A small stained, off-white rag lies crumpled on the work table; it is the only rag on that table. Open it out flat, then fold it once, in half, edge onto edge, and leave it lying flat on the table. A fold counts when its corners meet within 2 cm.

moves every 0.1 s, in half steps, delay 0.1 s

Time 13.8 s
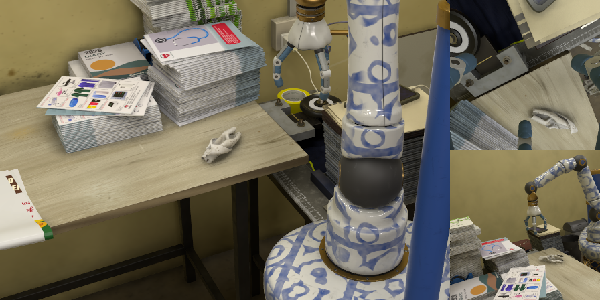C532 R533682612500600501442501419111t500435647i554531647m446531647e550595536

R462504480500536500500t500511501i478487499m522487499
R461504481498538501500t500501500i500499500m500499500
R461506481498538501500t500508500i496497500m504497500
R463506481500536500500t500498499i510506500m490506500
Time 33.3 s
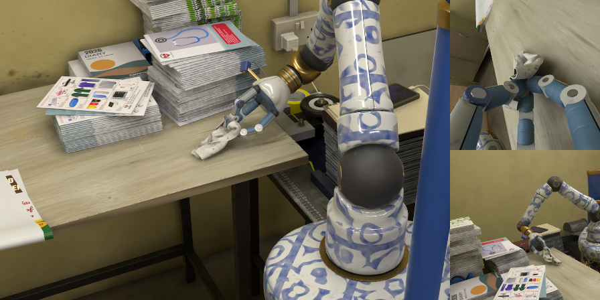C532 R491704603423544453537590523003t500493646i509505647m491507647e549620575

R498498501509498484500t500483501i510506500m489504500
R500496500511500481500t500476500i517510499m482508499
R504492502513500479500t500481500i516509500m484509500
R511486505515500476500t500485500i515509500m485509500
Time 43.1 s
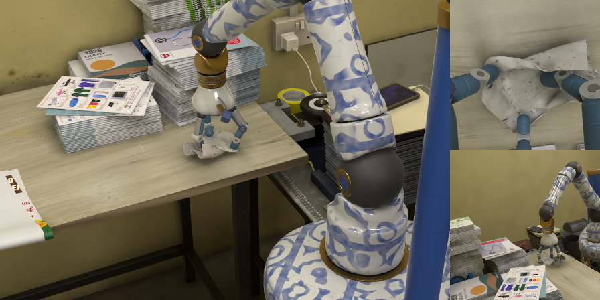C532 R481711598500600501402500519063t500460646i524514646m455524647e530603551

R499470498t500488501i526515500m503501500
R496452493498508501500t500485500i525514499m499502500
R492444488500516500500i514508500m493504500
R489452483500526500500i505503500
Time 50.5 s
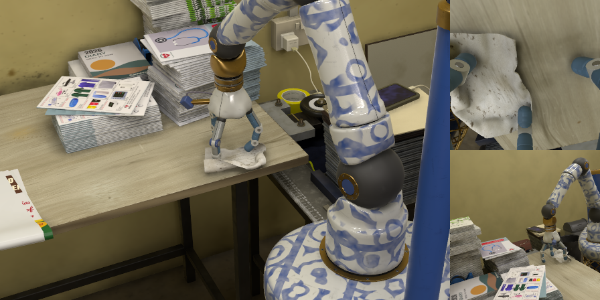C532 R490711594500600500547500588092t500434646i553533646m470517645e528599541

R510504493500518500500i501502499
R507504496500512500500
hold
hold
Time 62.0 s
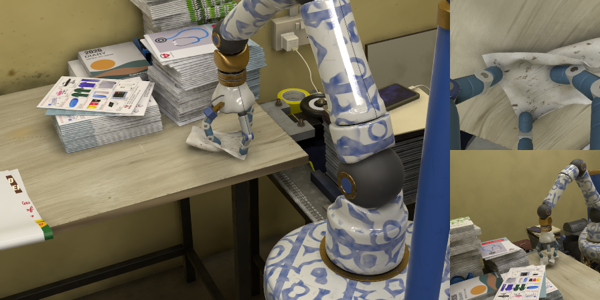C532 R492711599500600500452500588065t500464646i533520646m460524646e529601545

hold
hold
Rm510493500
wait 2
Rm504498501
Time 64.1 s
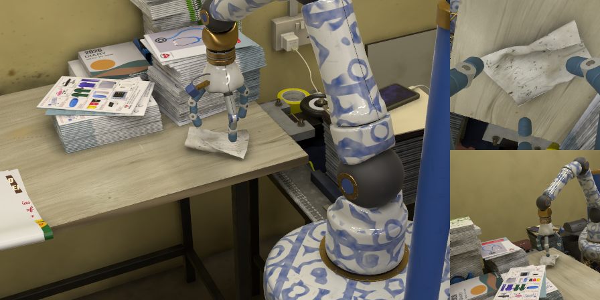C532 R485699599500600500471500596099t500442646i550529647m450529647e529599541

R462484497500536500500
R463484498500536500500
R464486497500536500500
R464486497500534500500
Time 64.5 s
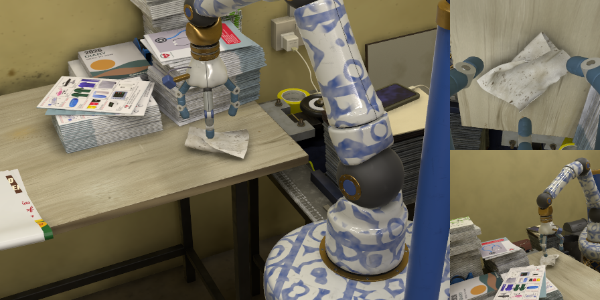C532 R478696598500600500494500600099t500442646i550529647m450529647e525600541

R467486498500530500500
R476490500500524500500
R484494498500516500500
R492496498
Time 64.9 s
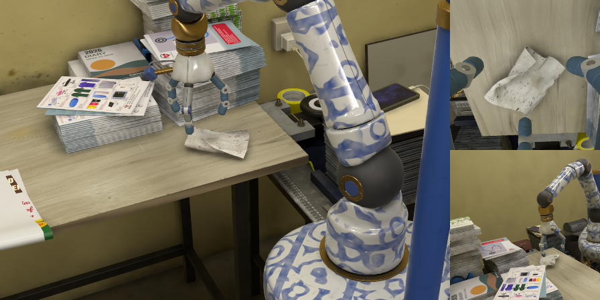C532 R471693598500600500518500598099t500442646i550529647m450529647e521602541

hold
hold
hold
Rt500523500i482490500m518490500
Rt500518504i487492503m513493503
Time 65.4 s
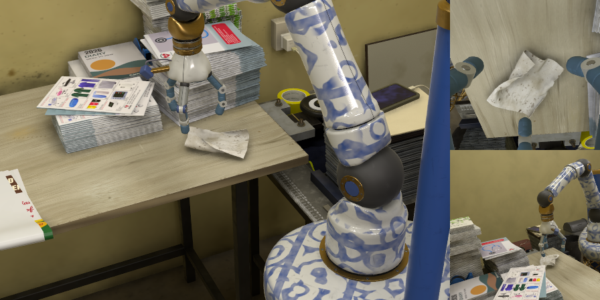C532 R470692598500600500523500597099t500442646i550529647m450529647e521602541

Rt500516503i488493502m512493502
Rt500517501i488493501m512493501
Rt500521499i486492500m514492500
Rt500521497i486492499m514492499
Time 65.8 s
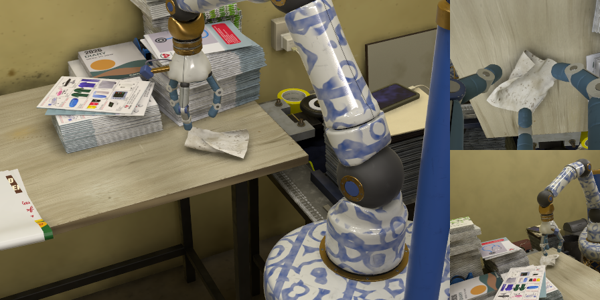C532 R470692598500600500523500597059t500466650i534520649m466520649e521602541

Rt500514497i486492498m514492498
Rt500508498i488493498m512493498
hold
hold
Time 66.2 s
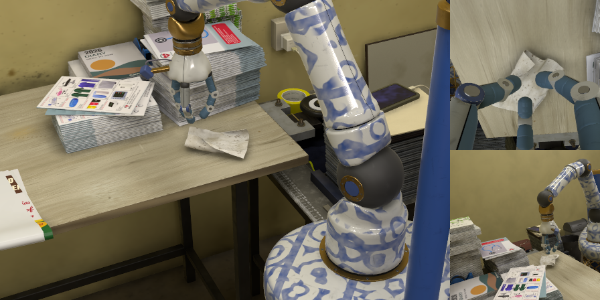C532 R470692598500600500523500597023t500486647i519511648m481511648e521602541

hold
hold
R504508507498508501500
R510518515498516501500
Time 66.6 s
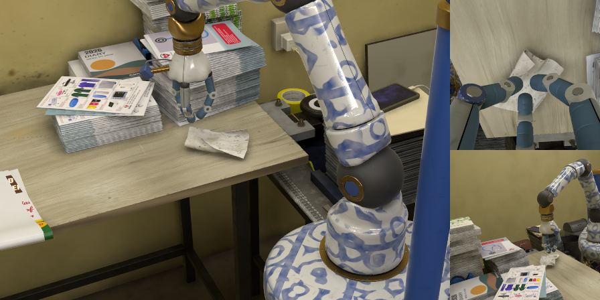C532 R470692598500600500523500597012t500488646i513508647m487508647e521602541

R515530526497524499500
R517540529497530499500
R514550522498526501500
R509556511498516501500
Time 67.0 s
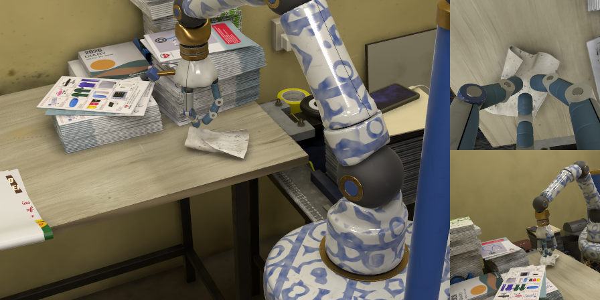C532 R473699603500600497540503592012t500488646i513508647m487508647e519604544

R503552501
R499544498500502500500
R498530494
R499524496
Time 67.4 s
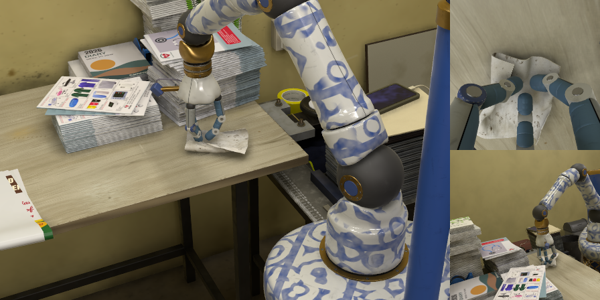C532 R473709603499600497544503590012t500488646i513508647m487508647e516607548

R499512498
R499506498e505500504
hold
R500506500500500500500
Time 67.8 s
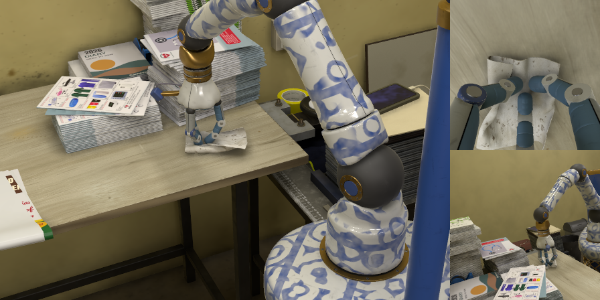C532 R473711603499600497545503589010t500489646i512507646m488507646e516607548

hold
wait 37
R501494502
R502482506500498500500
R506478516500492500500
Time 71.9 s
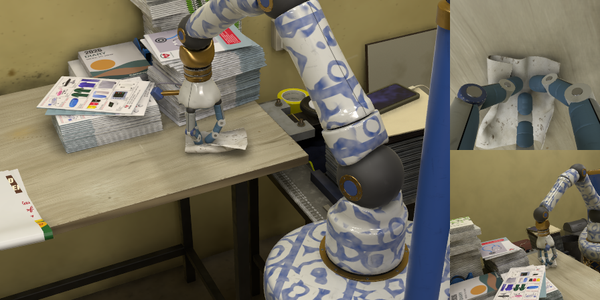C532 R473710603499600497545503589011t500489646i512507647m487507647e517607548

R508484519500484500500
R506502516500484500500
R503510508500490500500
hold
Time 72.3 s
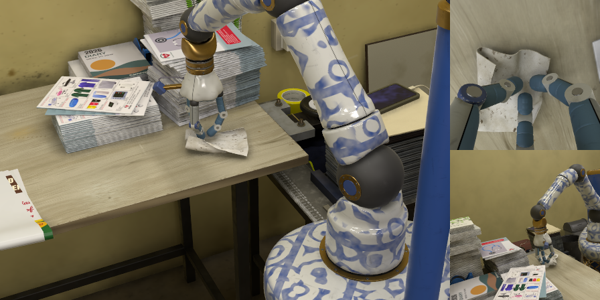C532 R474709606499600497536503593011t500489646i513507647m487507647e518607550

hold
hold
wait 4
R500504500
R499510498502500499500
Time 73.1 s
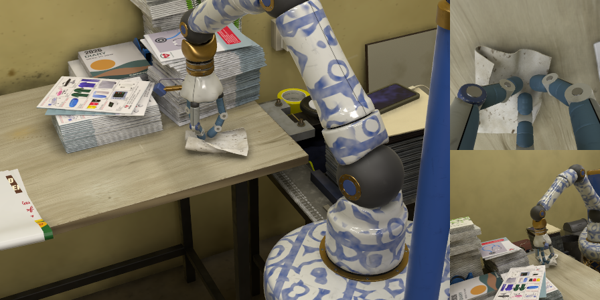C532 R475709606499600497535503593011t500489646i513507647m487507647e517608550

R501512497
R501510497502498499500
hold
hold
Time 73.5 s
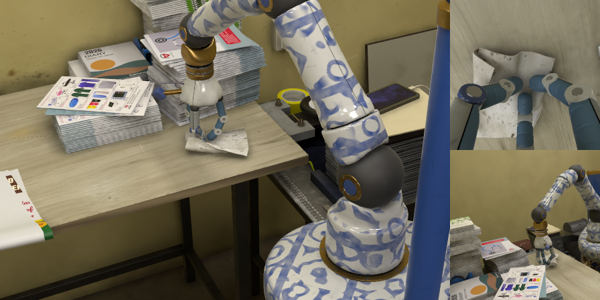C532 R474711606500600498535501594011t500489646i512507646m487507647e517608550

hold
Rt500485500
Rt500484501
Rt500470505
Rt500470503
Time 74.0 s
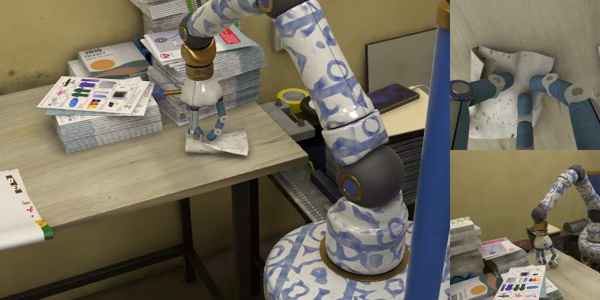C532 R474711606500600499535501594020t500475647i512507646m487507647e517608550

Rt500470501
Rt500472499
Rt500481499
Rt500486499
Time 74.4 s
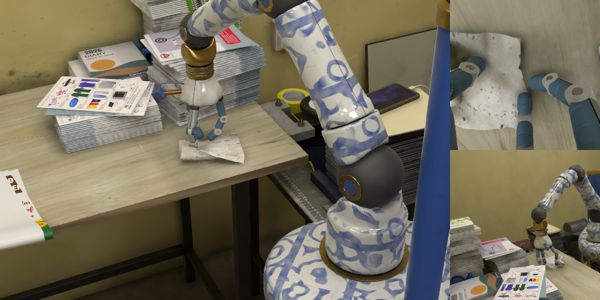C532 R474711606500600498535502594043t500440649i513507647m487507647e517608550

Rt500489499
Rt500490499i501501500
Rt500491498
Rt500491498i502502500
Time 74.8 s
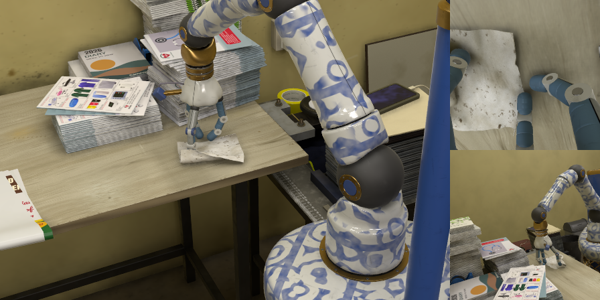C532 R474711606500600498535502594052t500427649i513507647m488507646e517608550

Rt500492498i503502500
hold
R500502500i501500500
Ri499499500
R500500500t500514503i517509501m477513501
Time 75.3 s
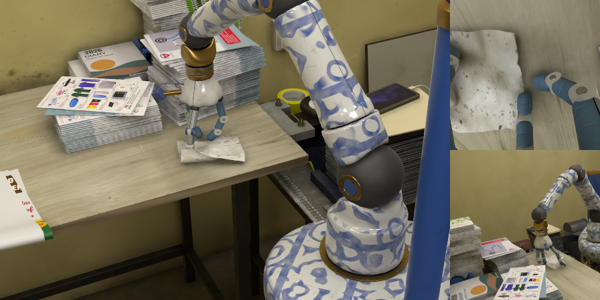C532 R474711606500600498535501594061t500417646i515509646m488507646e517608550

R500488500t500528501i532518500m456526497
R499472498t500522500i538522498m452528494
R494452492t500513498i523514498m473516496
R487440477501496502500i508505499m497502500
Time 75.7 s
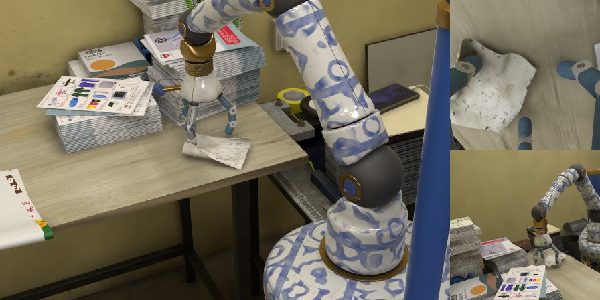C532 R474709606500600498535501594093t500441648i542524647m452528646e517607549

R473448453501490502500i499500501m508496503
R461464435502484499500m508495503
R456476431502484499500i498499500
R460480437500486500500i499499500
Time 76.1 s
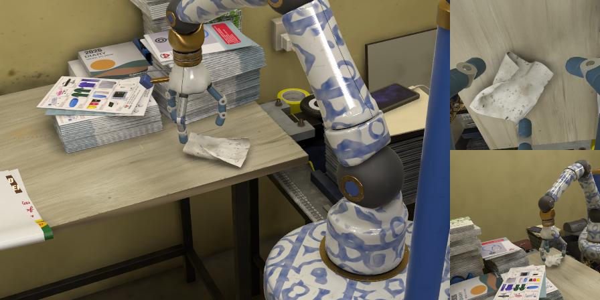C532 R469698597499600500528500596098t500445647i549529647m449529646e519603542

R472486454500490500500
R483490471500492500500
R492496484
hold
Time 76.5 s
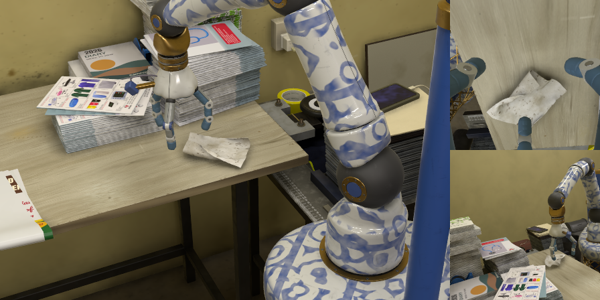C532 R463695587500600501520499598096t500444647i548528647m451528647e520601537

R500500500
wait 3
Rt500501500i499499500m502499500
Rt500524500i483490500m517490500
Rt500517504i486492502m514492502
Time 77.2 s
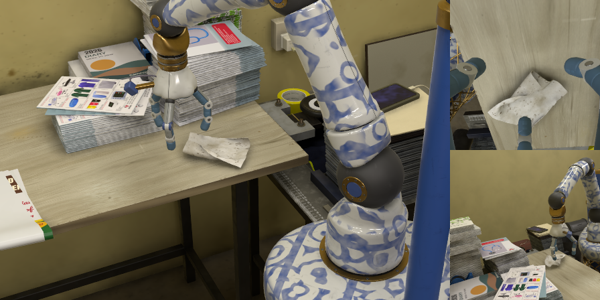C532 R463695586499600500520500598093t500446647i547527647m453527647e520601537

Rt500516503i487493502m513493502
Rt500517501i488493501m513493501
Rt500521498i486492499m514492499
Rt500520497i486492498m515491498
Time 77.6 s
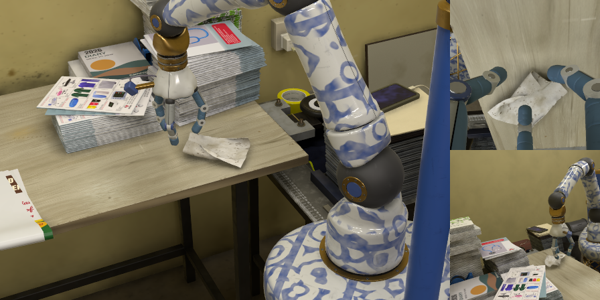C532 R463695586499600500520500598054t500468650i532518649m468518649e520601537

Rt500512497i490494498
hold
hold
hold
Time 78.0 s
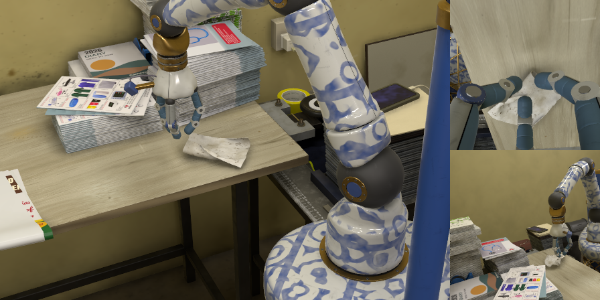C532 R463695586499600500520500598019t500488647i518510647m482510647e520601537

R509506513500506500500
R521512532497514499500
R537522552496524501500
R546530565496528501500
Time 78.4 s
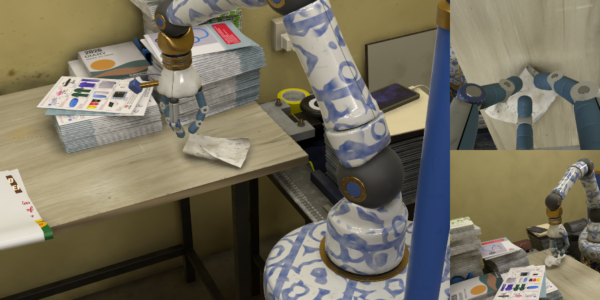C532 R465696589500600500524500597018t500488646i517510647m483509647e519601538

R541542557496524501500
R526552535498516501500
R512550514500508500500
R504542502
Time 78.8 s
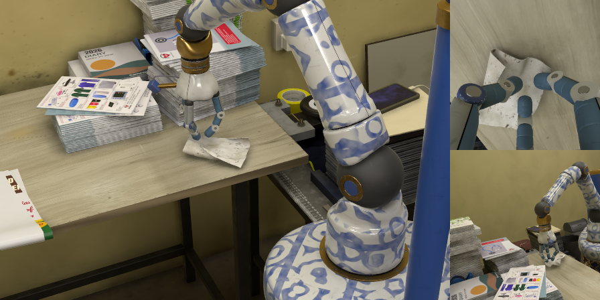C532 R473706600499600496541504591018t500488646i517510647m483509647e518605545

R499532498
R499524498
R499512498
hold
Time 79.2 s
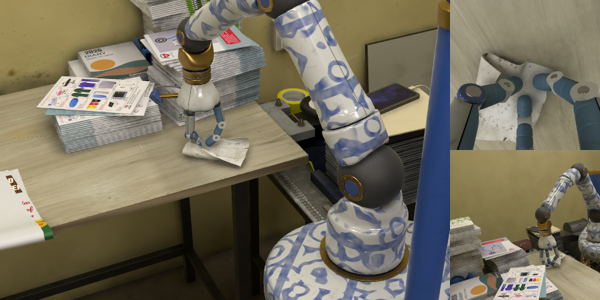C532 R473711601499600497541503591016t500488646i516509646m484508646e516607547

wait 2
Rt500491500
Rt500485500
Rt500475505
Rt500470504
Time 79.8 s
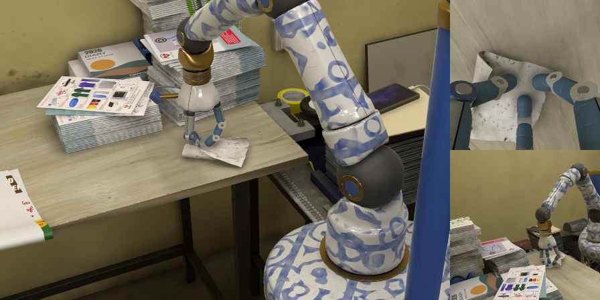C532 R473711601499600497541503591020t500481646i516509645m485508646e516607547

Rt500470503
Rt500470501
Rt500472499
Rt500479499
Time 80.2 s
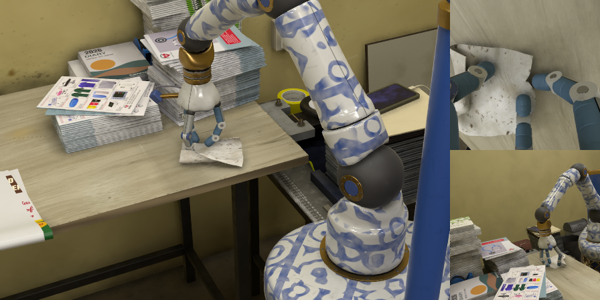C532 R473711601498600496541504591037t500454649i516509646m485506646e516607548

R501510497t500484499i502502502
Rt500489499i502503503
Rt500491499i503503504
Rt500491499
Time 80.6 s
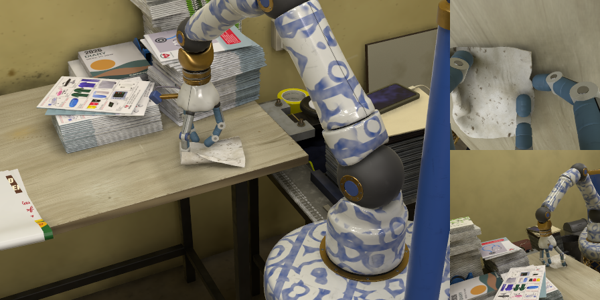C532 R473711600498600497541503591053t500430648i516509646m485506645e516607547

Rt500492499i505503504
Rt500494499i506504504
Ri508505504
Ri509505504
Ri510506504
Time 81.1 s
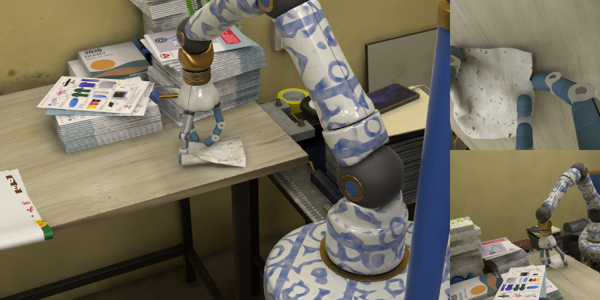C532 R473711600498600498541503591061t500419646i516509647m485508646e516607547

Ri511506503
Ri512507503
R500502500i513507503
R500486500
R497464495500498500500i510506504
R496444486500492500500i498499501
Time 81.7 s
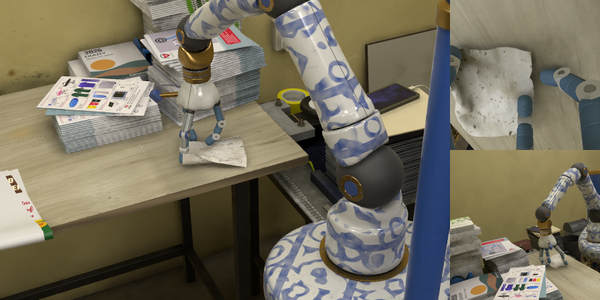C532 R473709600499600497541503591070t500419646i526515649m484509647e517606547

R493444471500482500500i491495498
R490460461502474499500i490494497
R492478467502478499500
hold
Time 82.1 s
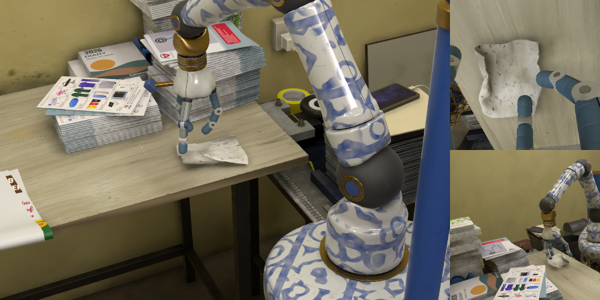C532 R471699594499600498528502596065t500419646i519511648m484509647e520602541

R499498498i498499499
hold
hold
hold
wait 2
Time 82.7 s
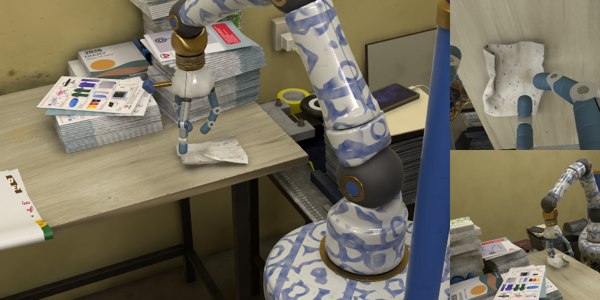C532 R471699593499600498526502597063t500419646i517509647m484509647e521601540

Rt500511501i495497500m505498500
Rt500528505
Rt500536505i496498500
Rt500532502
Rt500530498
